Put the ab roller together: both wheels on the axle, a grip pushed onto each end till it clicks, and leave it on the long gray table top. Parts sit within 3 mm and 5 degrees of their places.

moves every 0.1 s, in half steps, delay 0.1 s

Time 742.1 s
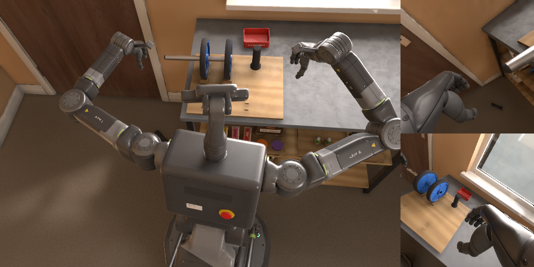C561 R568738445485599496492503600052t515513624i521580625m504580625r487581622l472583609e624732376 L416797508503599490492491401052t515487624i521420625m504420625r487419622l472417609e374746419

R496476490507490476500 L492618486496496500500
R498486492505494484500 L492614486496494500500
R500492496502496492500 L494616486496494502500
L494616486496494502500
L494616486496496500500
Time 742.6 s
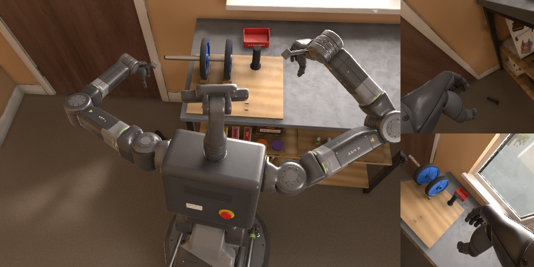C561 R567734444500600500486500599052t515513624i521580625m504580625r487581622l472583609e622728378 L414827505503599486496486401052t515487624i521420625m504420625r487419622l472417609e376754421

L495610478494496500500e518532515
L495608468494494500500e516532511
R500496496 L500602454496494502500e510532502
L502600440496494502500e506534496
L504596434496496500500
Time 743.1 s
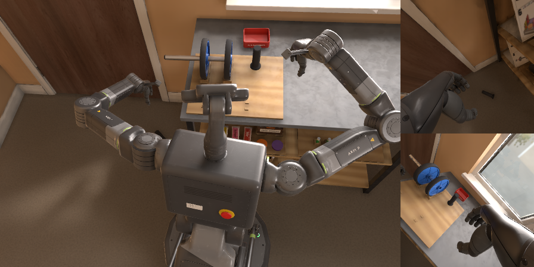C561 R567734444500600500486500599052t515513624i521580625m504580625r487581622l472583609e622728378 L413855497503598481501481402052t515487624i521420625m504420625r487419622l472417609e379763422

L502596432496496500500
L502596430494494500500
L504596430494494500500
L504596430494494500500
L504596432496496502500
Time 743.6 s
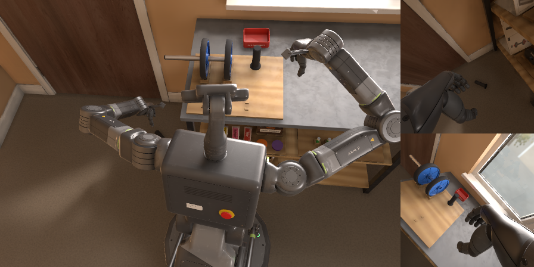C561 R567734444500600500486500599052t515513624i521580625m504580625r487581622l472583609e622728378 L414879481504597477505477403052t515487624i521420625m504420625r487419622l472417609e381773420

L502594428496496502500
L505588426496494502500e521552485
L511578420494494500500
L517566411494494500500
R502500498 L519554401494494500500
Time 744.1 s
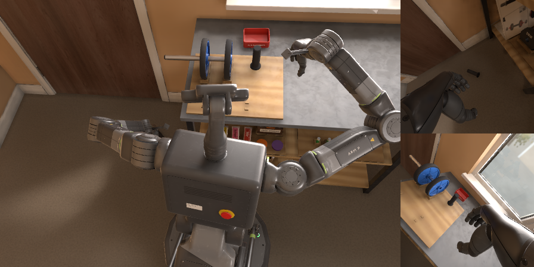C561 R567734444500600500486500599052t515513624i521580625m504580625r487581622l472583609e622728378 L415901462505596472509472404052t515487624i521420625m504420625r487419622l472417609e385786415

L522546395496496500500
L524542391496496502500
L524542389496496502500e503534458
L526542391494494500500
L524544391494494500500
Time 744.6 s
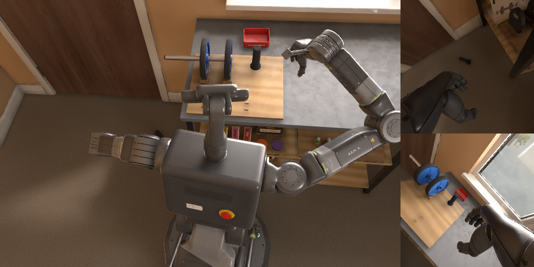C561 R567734444500600500486500599052t515513624i521580625m504580625r487581622l472583609e622728378 L421913436505595469514468406052t515487624i521420625m504420625r487419622l472417609e385795404

L526542395494494500500
L523538403496496500500
L517528427496498500500
L510518448
L505508476
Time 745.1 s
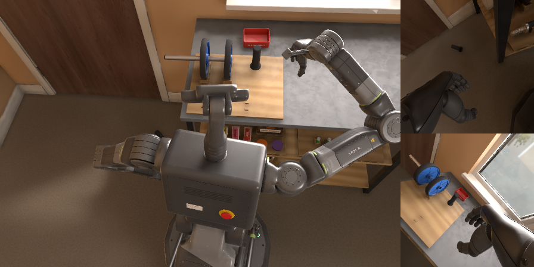C561 R568734444500600500486500599052t515513624i521580625m504580625r487581622l472583609e622728378 L426923413507593465517464408052t515487624i521420625m504420625r487419622l472417609e388802394

hold
L500500500500498500500
hold
hold
hold
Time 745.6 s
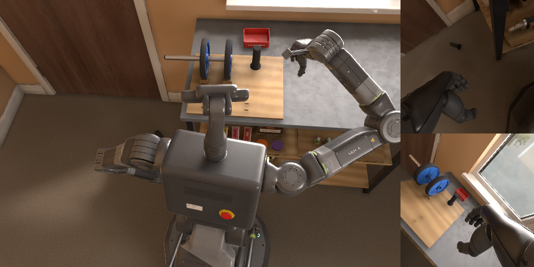C561 R568734444500600500486500599052t515513624i521580625m504580625r487581622l472583609e622728378 L426924411507593464518464409052t515487624i521420625m504420625r487419622l472417609e388803393

hold
L502498500
R502498496
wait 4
R500508500e500516512 L500506496e496512490
R500524502498500500500e499540524 L500522492498500500500e495532472
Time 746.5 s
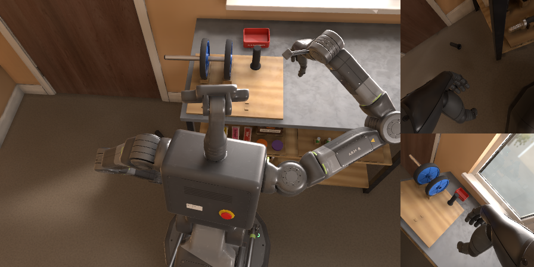C561 R568734444500600500486500599052t515513624i521580625m504580625r487581622l472583609e622729378 L426924411507593464518464408052t515487624i521420625m504420625r487419622l472417609e388803392

R500544504e501564534 L500540490e493552462
R500554504e503574536 L498550494e497562458
R500562504498500500500e505578532 L498558496500500502500e503566460
R500552500e503568530 L498550496e501560468
R500548498e503566530 L500548496500500500500e501558474
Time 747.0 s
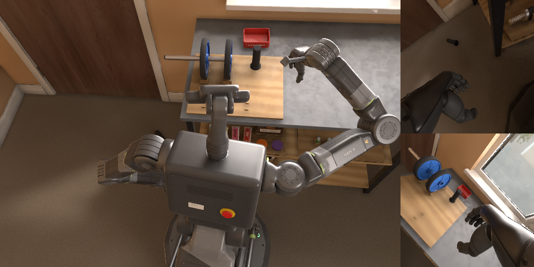C561 R568747445500600498486502599052t515513624i521580625m504580625r487581622l472583609e623747386 L426935409506593463518462409052t515487624i521420625m504420625r487419622l472417609e388818383

R500542498e503562530 L500544498e499554478
R500542500e503560532 L500544500e499552480
R500540498e501560534 L500540500e497552482
R500540496e501560536 L500540500e499552480
R498540496e501560536 L502542502e503552476
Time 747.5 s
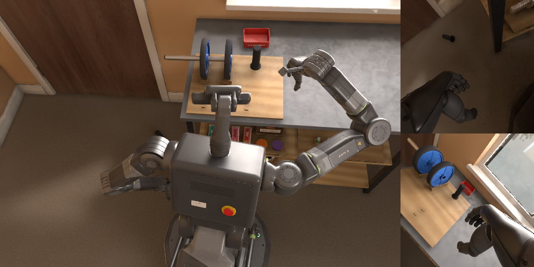C561 R568758445500600498486502599052t515513624i521580625m504580625r487581622l472583609e624762394 L426947408507592463518462409052t515487624i521420625m504420625r487419622l472417609e387831378

R498536496e499556538 L502540504e505552474
R498530494502500500500e497552540 L502536506502500500500e505550470
R498518492e493544542 L502524508e501544468
R498504490502500500500e493524530 L502510508504500500500e509532464
R498494492 L502500508e509514474
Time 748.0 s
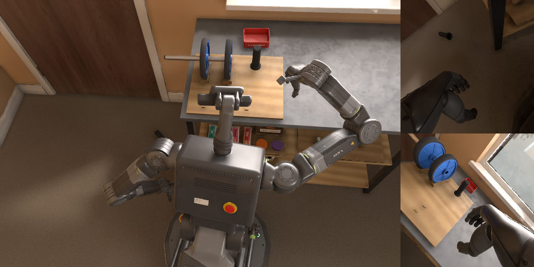C561 R568766444500600499486501599052t515513624i521580625m504580625r487581622l472583609e623773403 L426955410506593463518463409052t515487624i521420625m504420625r487419622l472417609e388842371

Le508502488
R500500498500500500500
hold
hold
B500501499
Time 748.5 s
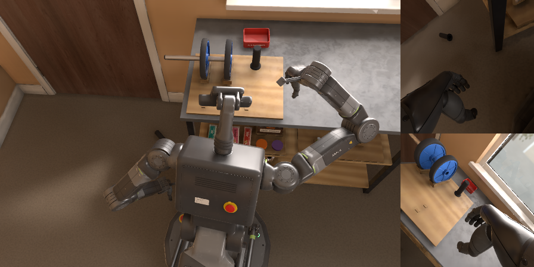C561 R568765444500600500486500599052t515513624i521580625m504580625r487581622l472583609e623773403 L426955411506593464518464409052t515487624i521420625m504420625r487419622l472417609e389842369

B499505496
B499511490
R496498498 B498518483
L498500500500500498500 B497525476
B496532469
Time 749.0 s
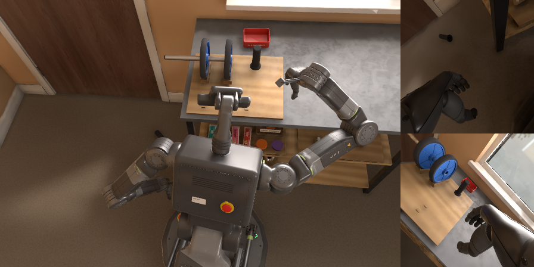C561 R566766441500600500490500600052t515513624i521580625m504580625r487581622l472583609e619773398 L424955414505593464515464408052t515487624i521420625m504420625r487419622l472417609e383842375

B496539463
L500500498 B495545458
B495550453
B495555447
B495559444
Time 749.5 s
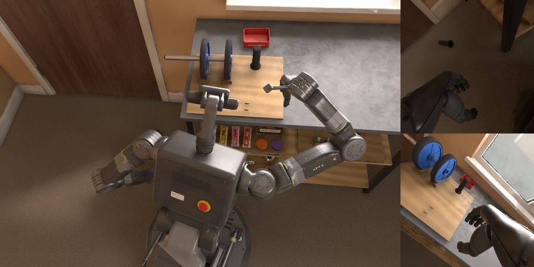C561 R558766432500600500506500600052t515513624i521580625m504580625r487581622l472583609e602773380 L413955427500593464500464407052t515487624i521420625m504420625r487419622l472417609e366842397

B494563440
B494566437
B494569435
B495572432
B495573431
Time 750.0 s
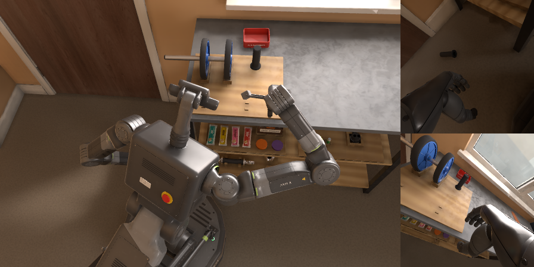C561 R543766422500600500529500596052t515513624i521580625m504580625r487581622l472583609e573773360 L401955450492593465478464409052t515487624i521420625m504420625r487419622l472417609e348842433

B494572432
B494572431
B495572432
B495570434
B494567436
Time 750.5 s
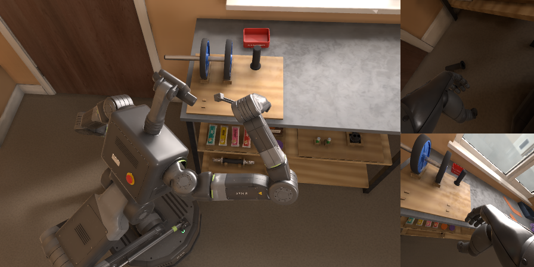C561 R524765415500600500552500585052t515513624i521580625m504580625r487581622l472583609e538773348 L394955479483593468456464418052t515487624i521420625m504420625r487419622l472417609e339842475

B494564439
B495561443
B495557446
B495551451
B495545457
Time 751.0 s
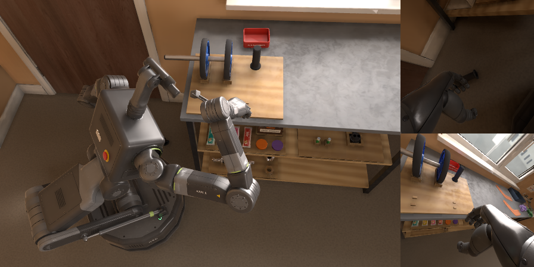C561 R508766413500600500569501572052t515513624i521580625m504580625r487581622l472583609e508773344 L395955503476593472439463430052t515487624i521420625m504420625r487419622l472417609e339842510

B496541461
B496534468
B497527474
B498521480
B498514487
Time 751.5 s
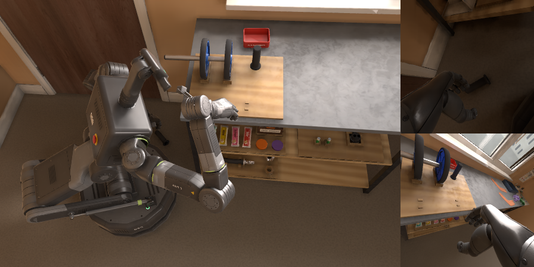C561 R498765413500600500578500563052t515513624i521580625m504580625r487581622l472583609e491773344 L397955517473593475431464438052t515487624i521420625m504420625r487419622l472417609e343842529

B499507494
hold
hold
hold
hold
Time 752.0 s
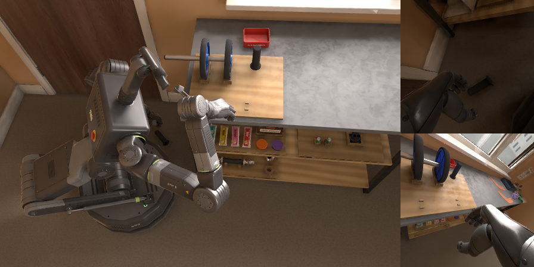C561 R497766413500600500579501561052t515513624i521580625m504580625r487581622l472583609e490773345 L398955519473593476430464439052t515487624i521420625m504420625r487419622l472417609e343842531

L504512500502502497500
L511528502504502490500
L520548503508504484500
L526564504511506479500
L527574503511506479500
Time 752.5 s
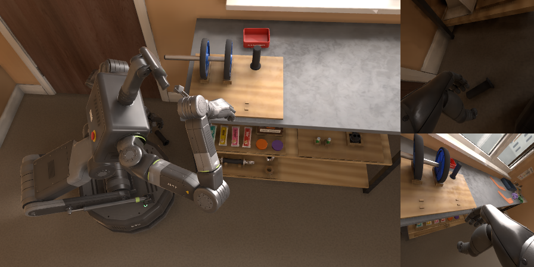C561 R497766413500600500579500561052t515513624i521580625m504580625r487581622l472583609e490773345 L401962520479596480426471440052t515487624i521420625m504420625r487419622l472417609e345849522

L521574501509506482500
L513570498506504487500
L506564499
L503556499
L500544500t500496500i500503500m500503500r500503500l500504500
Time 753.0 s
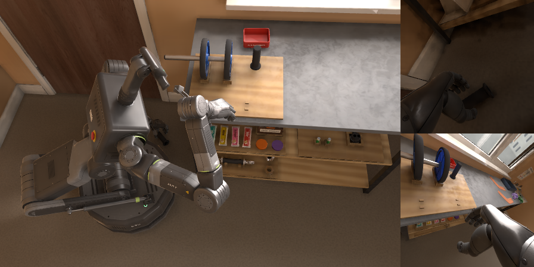C561 R497766413500600500579500561052t515513624i521580625m504580625r487581622l472583609e490773345 L405980520490598485421482441052t515487624i521420625m504420625r487419622l472417609e357861503

L499530497t500494500i500505500m500505500r500505500l500506500
L499518497m500505500r500505500l500506500
Lt500496500i500505500m500505500r500505500l500506500
Lt500496500i500505500m500505500r500505500l500506500
Lm500505500r500505500l500506500
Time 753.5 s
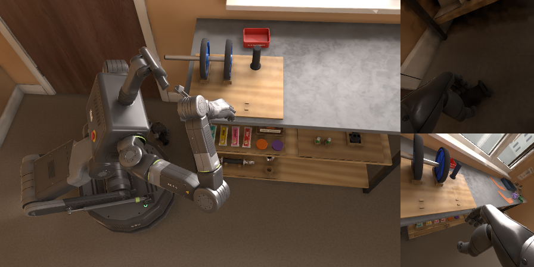C561 R497766413500600500579500561052t515513624i521580625m504580625r487581622l472583609e490773345 L405986520490598485421483441040t515481624i521426625m504426625r487425622l472425609e364864497

Lt500497500i500504500m500505500r500505500l500505500
Lt500496500i500504500m500505500r500505500l500505500
Lt500496500i500504500m500505500r500505500l500505500
Lt500499500i500504500m500501500r500505500l500505500
Lt500501500i500504500r500501500l500505500
